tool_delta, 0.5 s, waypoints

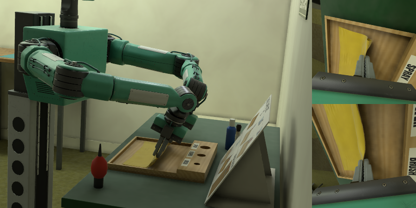R 41 528 1673, -35 93 9, 91 36 -22, 2. L 88 528 1856, -36 93 8, 91 37 -21, 2. Base. Camera 580, 1 21 98, 100 -7 0

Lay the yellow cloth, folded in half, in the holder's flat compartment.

R500536508508500499516 L500536507508500500516
